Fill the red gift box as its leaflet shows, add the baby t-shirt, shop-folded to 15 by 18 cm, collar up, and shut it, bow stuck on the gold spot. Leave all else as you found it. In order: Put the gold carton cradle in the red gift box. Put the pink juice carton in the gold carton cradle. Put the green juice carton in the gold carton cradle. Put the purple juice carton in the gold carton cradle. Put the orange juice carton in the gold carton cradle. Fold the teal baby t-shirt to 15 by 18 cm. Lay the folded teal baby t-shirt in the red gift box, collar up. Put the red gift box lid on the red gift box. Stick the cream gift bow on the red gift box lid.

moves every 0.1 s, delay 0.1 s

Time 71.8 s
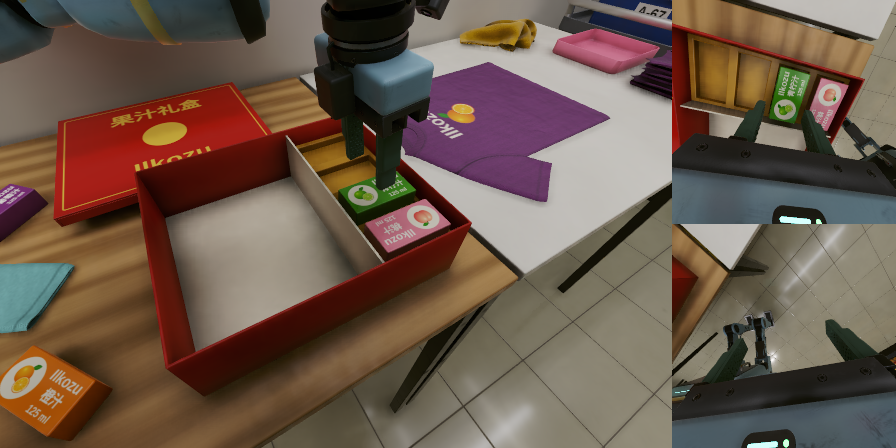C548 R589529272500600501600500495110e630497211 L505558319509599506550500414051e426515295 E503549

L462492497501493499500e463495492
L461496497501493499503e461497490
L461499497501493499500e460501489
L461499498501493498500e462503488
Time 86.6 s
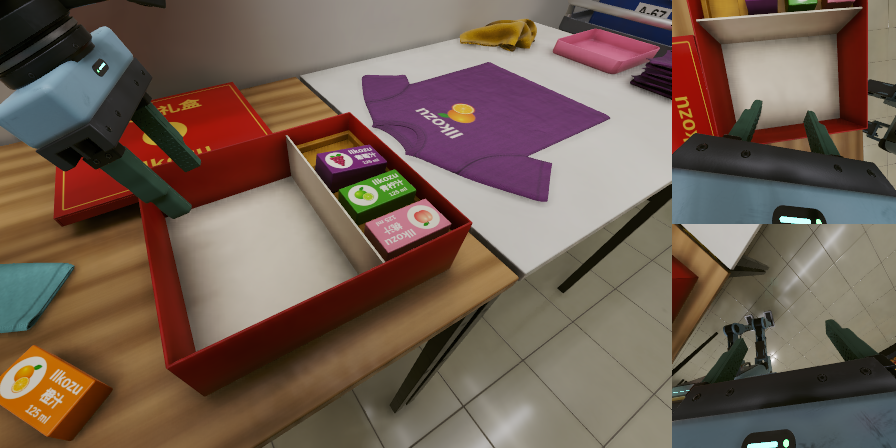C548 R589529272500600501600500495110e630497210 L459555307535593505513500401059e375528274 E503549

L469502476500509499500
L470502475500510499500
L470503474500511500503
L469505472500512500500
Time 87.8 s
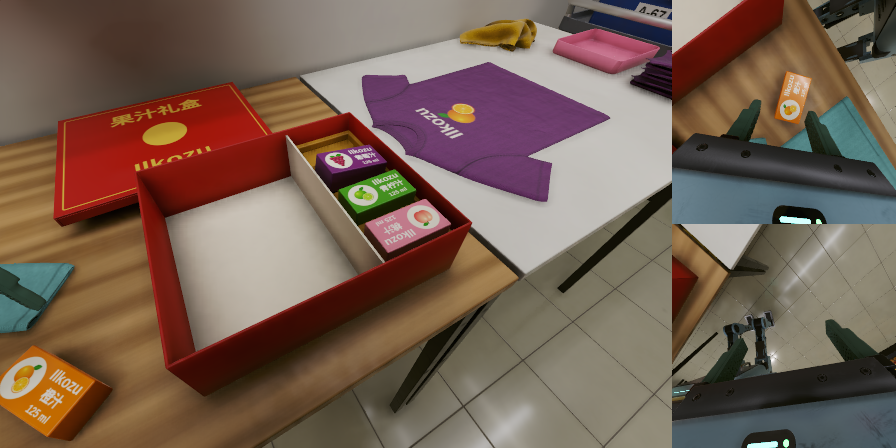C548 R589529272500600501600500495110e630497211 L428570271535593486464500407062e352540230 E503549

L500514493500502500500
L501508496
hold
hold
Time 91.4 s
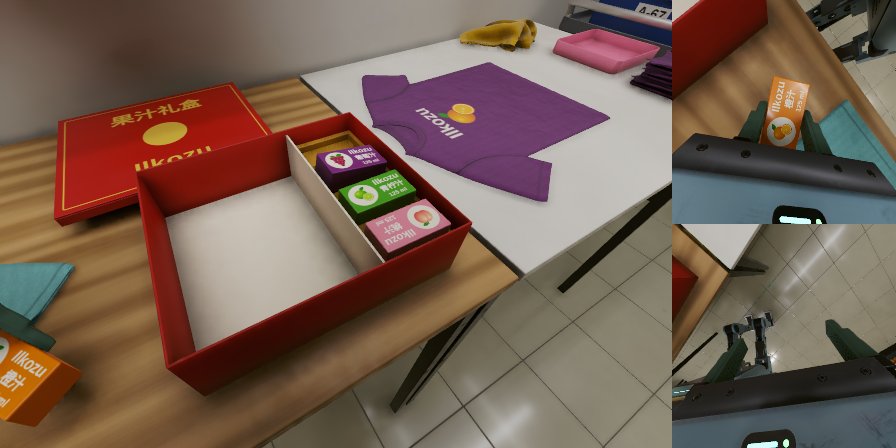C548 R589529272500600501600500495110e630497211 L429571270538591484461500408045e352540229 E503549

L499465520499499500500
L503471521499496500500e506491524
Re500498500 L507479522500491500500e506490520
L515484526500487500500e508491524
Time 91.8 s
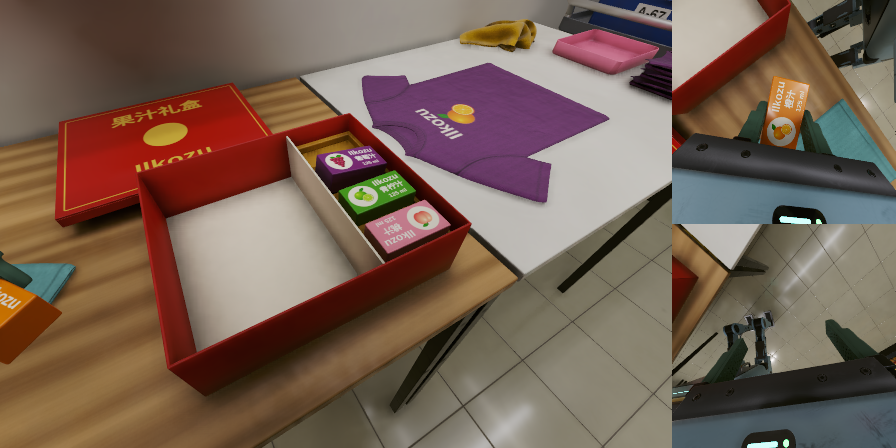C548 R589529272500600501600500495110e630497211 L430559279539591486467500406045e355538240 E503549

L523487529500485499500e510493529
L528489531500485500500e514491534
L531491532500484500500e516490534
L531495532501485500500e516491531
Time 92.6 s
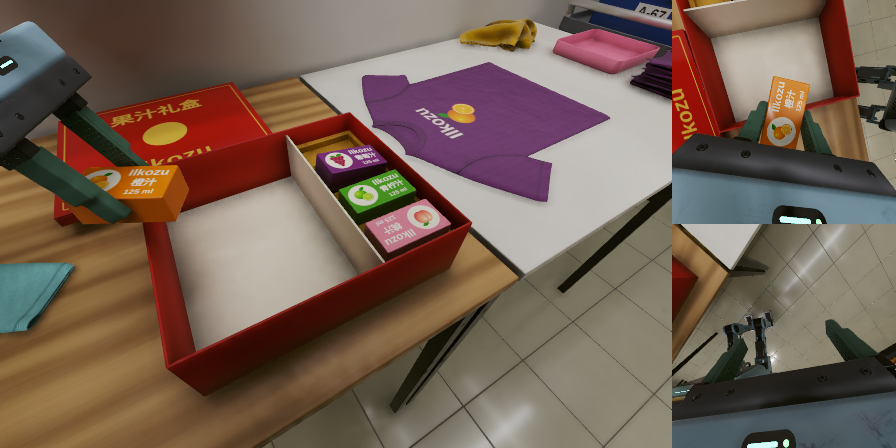C548 R589529272500600501600500495110e630497210 L454553306542591502507499400045e369529267 E503549

L529500531501491500500
L529500532501491500500
L529500532500491500500e527492524
L529500531500492500500e528491522
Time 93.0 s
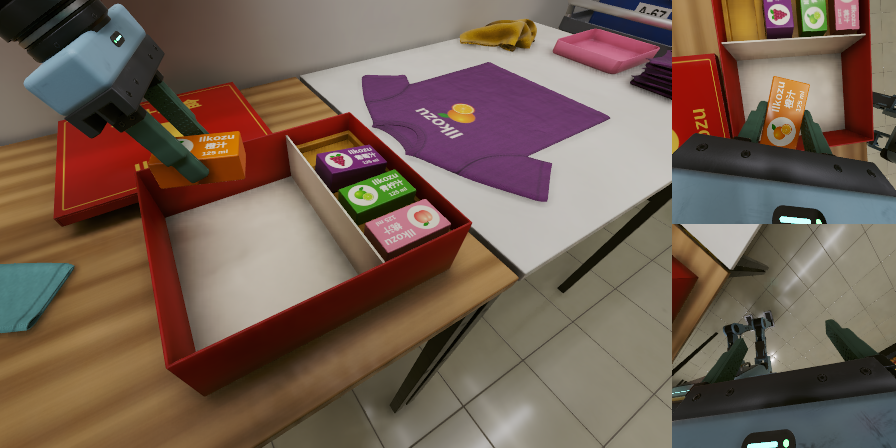C548 R589529272500600501600500495110e630497210 L467553319541591508520499402045e381526279 E503549

L528500529501492500500
L527500528501491500500
L526500527500491499500
L524501524500491499500
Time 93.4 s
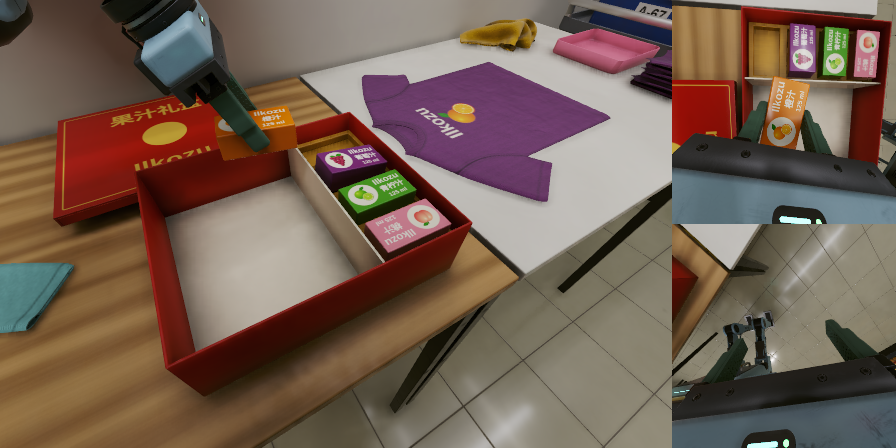C548 R589529272500600501600500495110e630497210 L479553332540591513532499405045e393524287 E503549

L522501522501492500500
L522501520501494500500
L521501519500495500500e525495510
L520503518500496500500e523495508
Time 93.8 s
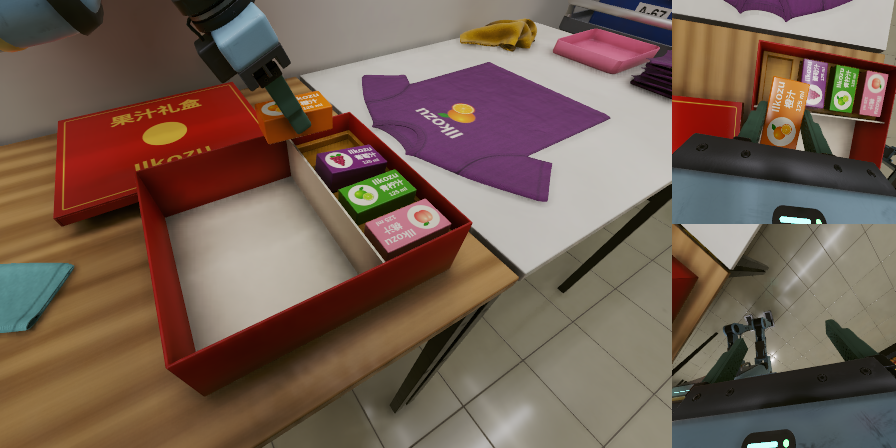C548 R589529272500600501600500495110e630497210 L488554340538591517541500409045e401523291 E503549

L519504517500497500500
L516506514500497500500
L513507510501497500500
L508509506
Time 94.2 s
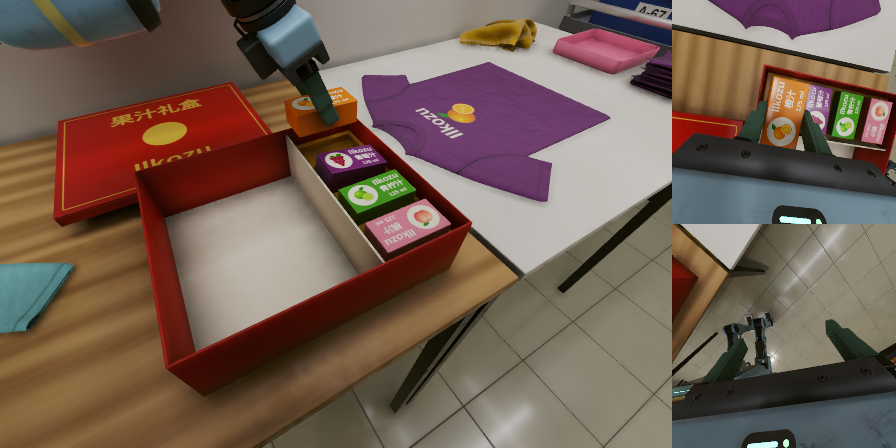C548 R589529272500600501600500495110e630497210 L496556347537591519546500411045e412523295 E503549

L504511503500499500500
L501511501
L501510500
hold
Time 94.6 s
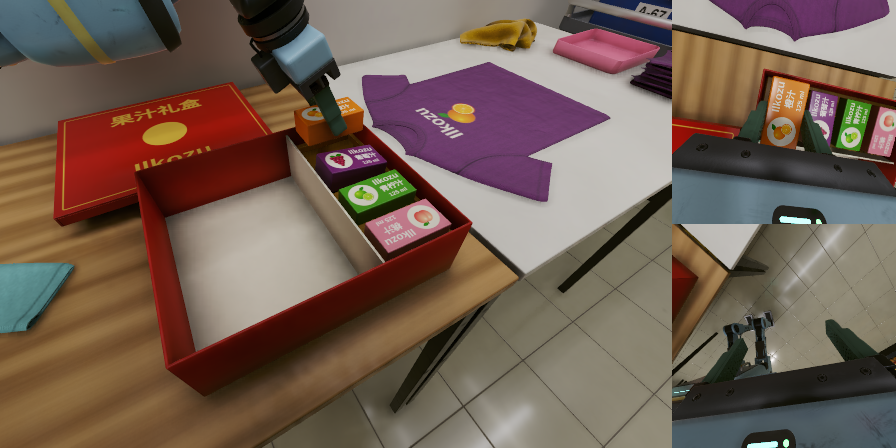C548 R589529272500600501600500495110e630497210 L497561348537591519547500412045e413525296 E503549

L500501500
hold
hold
L500505500
L500510501
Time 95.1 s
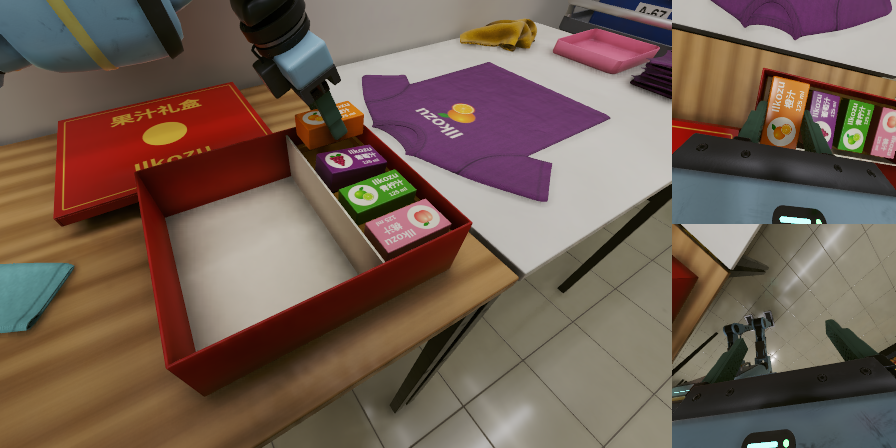C548 R589529272500600501600500495110e630497210 L497562348537591519547500412045e413525296 E503549

L500511501
L500508500
L500506500
L500505500
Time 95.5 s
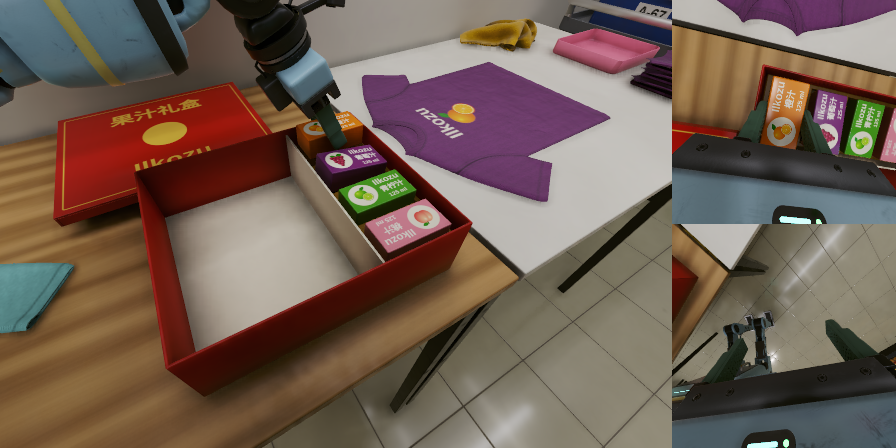C548 R589529272500600501600500495110e630497210 L497566348537591519547500411045e413527296 E503549

L500505500
L500506500
L500506500
L500505500
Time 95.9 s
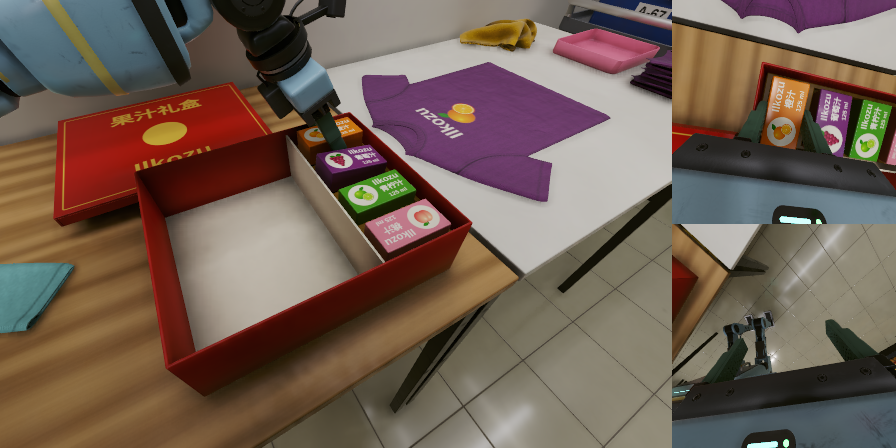C548 R589529272500600501600500495110e630497210 L497569348537591519547500411045e412529296 E503549

hold
hold
hold
L500500500500500500510
L500500500500500500505
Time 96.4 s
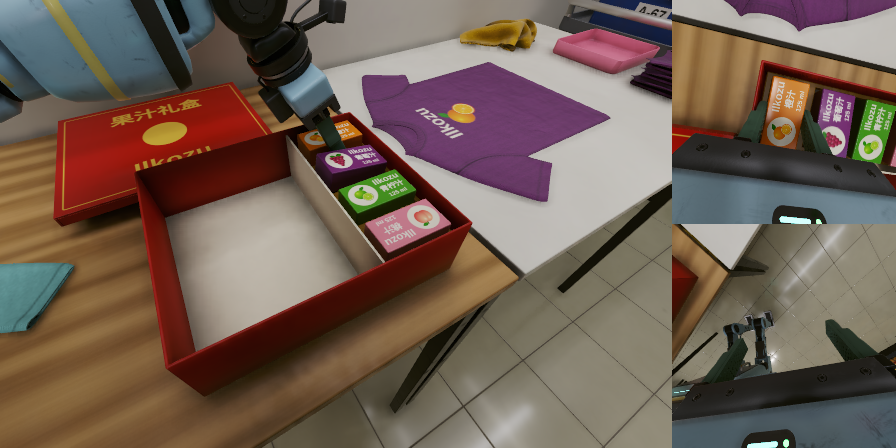C548 R589529272500600501600500495110e630497210 L497570348537591519547500411045e412530296 E503549

hold
hold
hold
hold
L500496499e500495499
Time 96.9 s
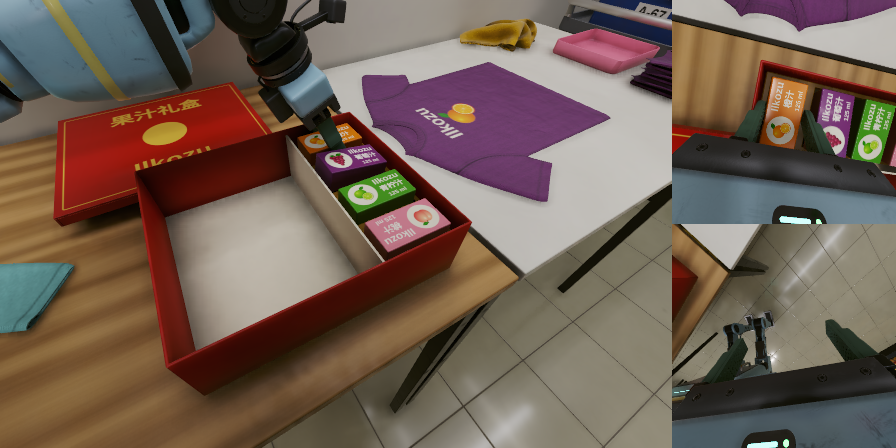C548 R589529272500600501600500495110e630497210 L497570348537591519547500411050e412530296 E503549

L500489499e500490498
L500481500
L500475500
L500479500
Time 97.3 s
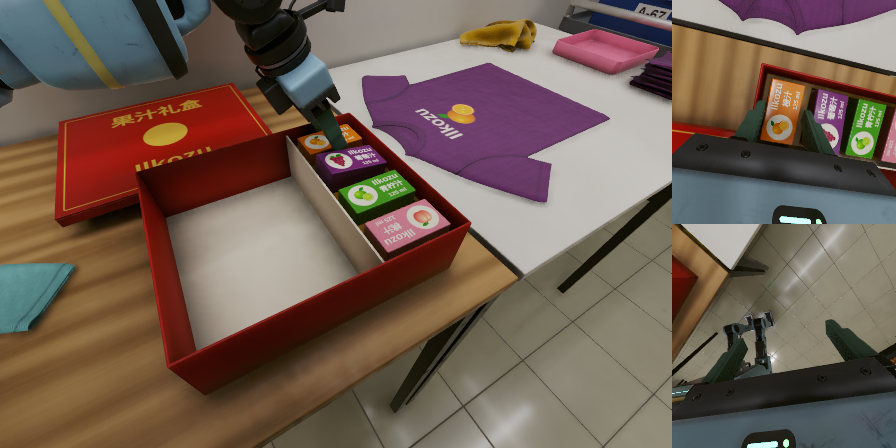C548 R589529272500600501600500495110e630497211 L497564348537591519547500412050e413526296 E503549

L500489500
hold
hold
L496500491499500503496
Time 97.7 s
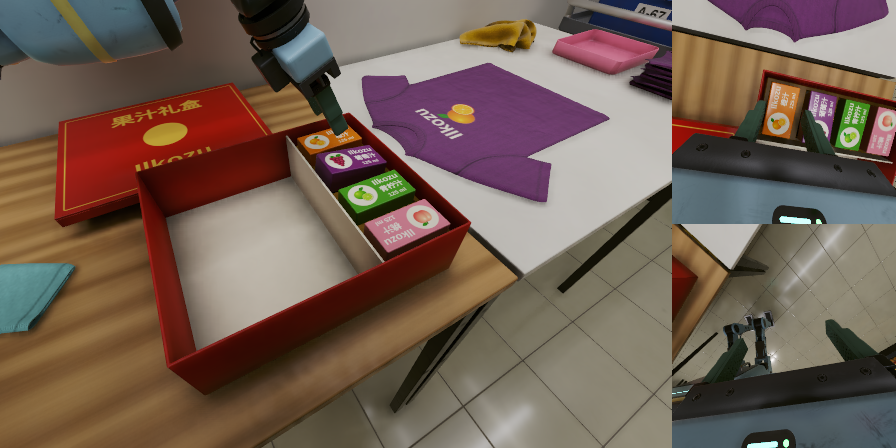C548 R589529272500600501600500495110e630497211 L497560348537591519547500411050e414524296 E503549

L492501482497500506500
L488501473494500510496
L486501468492500514500
L488500469492500515496e507483497
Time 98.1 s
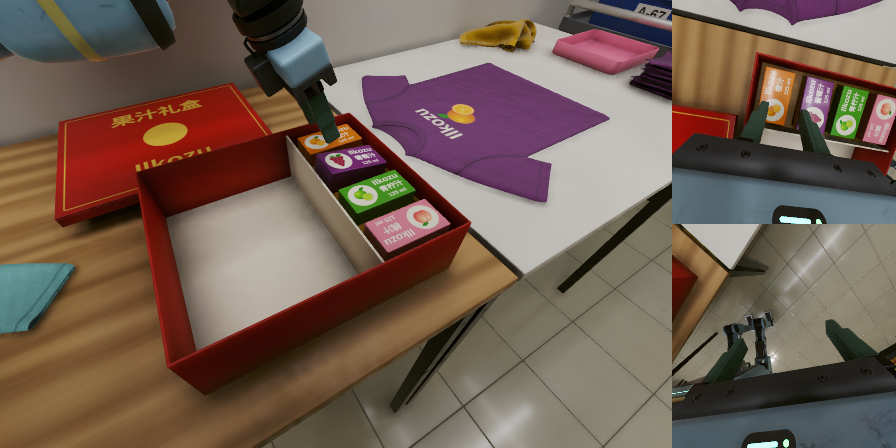C548 R589529272500600501600500495110e630497211 L494560341529595515547500412042e412522295 E503549

L491501473492500515500
L495501481493500512496
L499503488495500508500
L502508493498500504496
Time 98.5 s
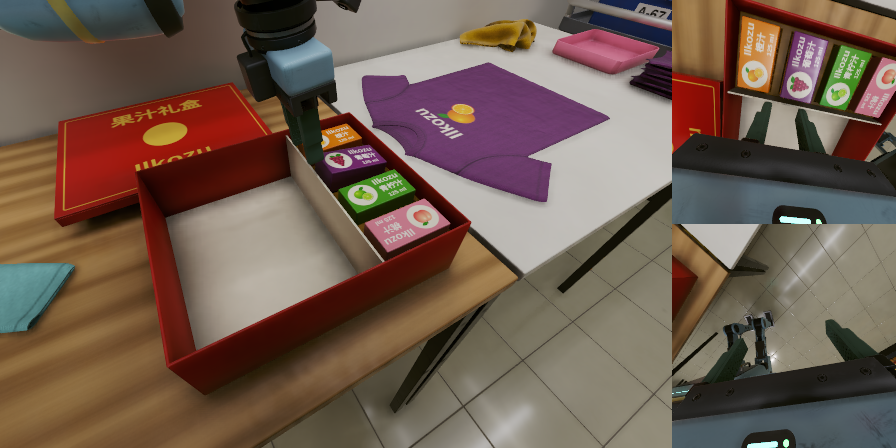C548 R589529272500600501600500495110e630497211 L490560329507600504547500412034e417517294 E503549

L504512495
L504512497500500501496
L503509499
L503505501500501500496
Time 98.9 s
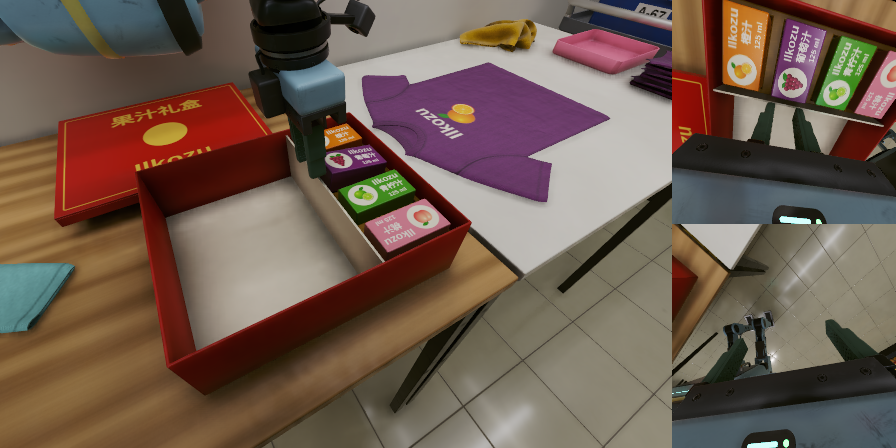C548 R589529272500600501600500495110e630497210 L491565327504600503547501412026e419518295 E503549

L503502502
L503500502500500500496
L504500502
L504500502
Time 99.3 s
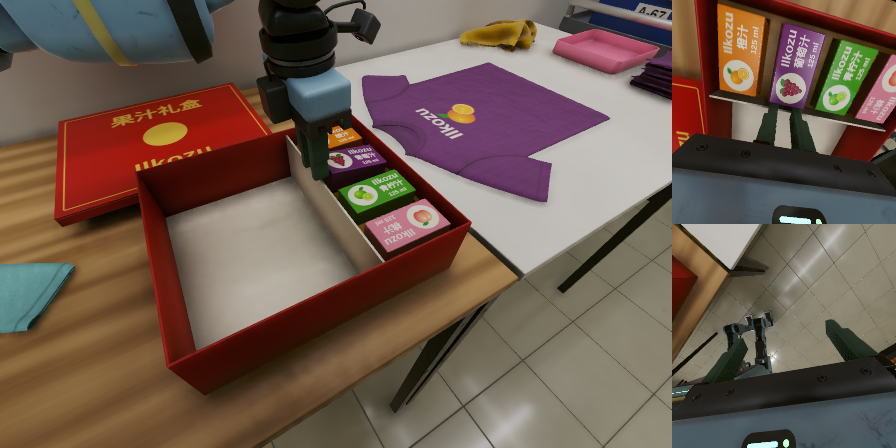C548 R589529272500600501600500495110e630497210 L493566328504600503546500411018e420519296 E503549

L504501502
L504500502
L504500502500500499500
L503500502500500499497
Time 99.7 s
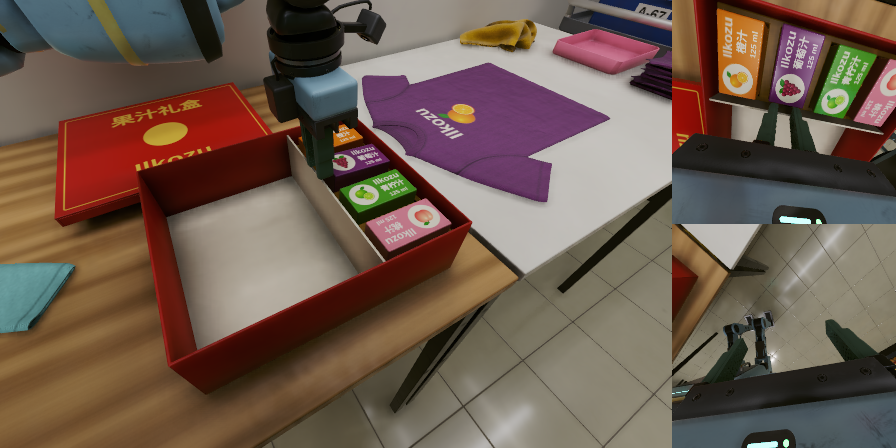C548 R589529272500600501600500495110e630497211 L494566329504600502546500411018e422519296 E503549

L502499501
L498493499
L495487497
L494486497
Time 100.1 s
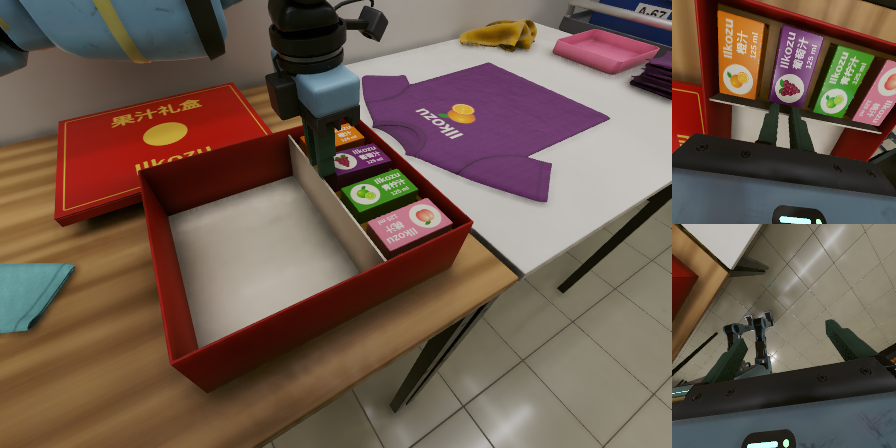C548 R589529272500600501600500495110e630497210 L494564328504600502546500411015e421518295 E503549

L495489497
L496491498
L497492498
L498495499
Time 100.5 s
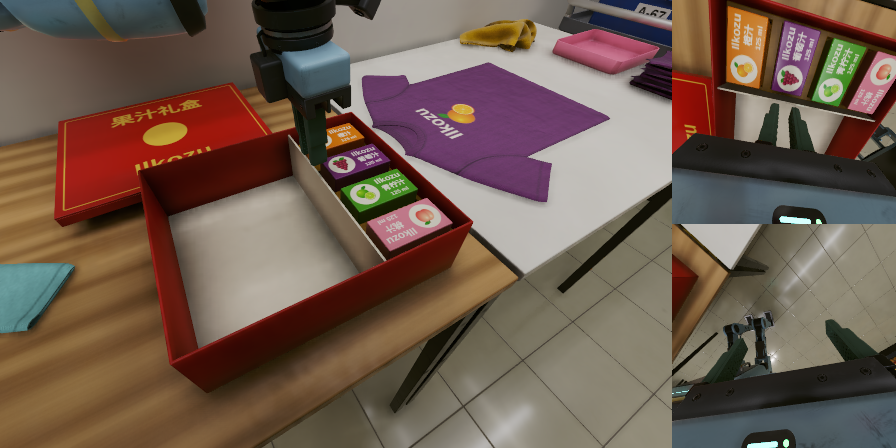C548 R589529272500600501600500495110e630497210 L492559327505600503546500411015e419516295 E503549

hold
hold
hold
B498502500
B496505500
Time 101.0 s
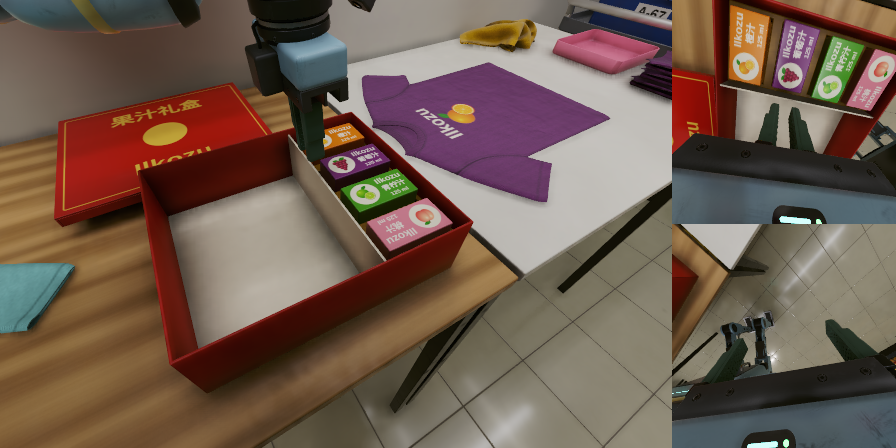C548 R589529272500600501600500495110e630497210 L491558327505600502546500411015e419516294 E503549

B493508499
B489511499
B486515499
B483518498
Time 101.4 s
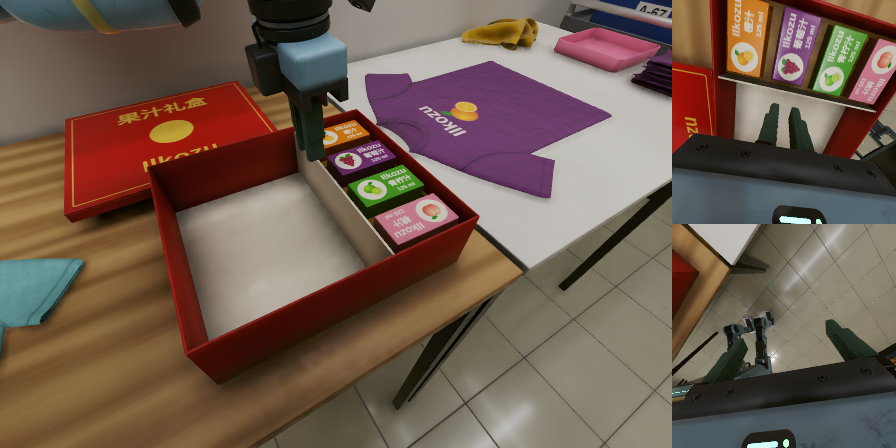C549 R589529272500600501600500495110e629497209 L491558327504600502546500411015e418516294 E503549

B481521498
B478524498
B476526498
B473529497
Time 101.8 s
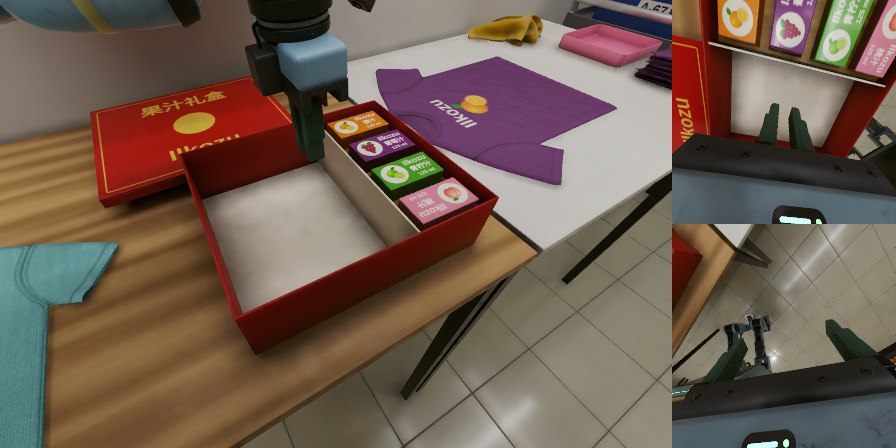C549 R589529272500600501600500495110e629497209 L491558327504600502546500411015e418516293 E503549

B471531497
B470533497
B468534497
B467536497
